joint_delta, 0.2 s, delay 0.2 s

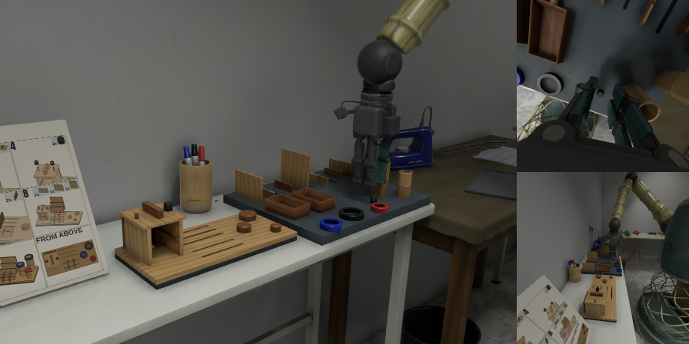R joints 142 26 28 131 -65 -41 67, 546 -145 77, 1 0 -100, 1 -100 0, 28. Torso joints 411. Camera 21 766 377, 65 -71 -28, -73 -68 2

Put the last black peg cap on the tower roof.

R494495498498496504502500
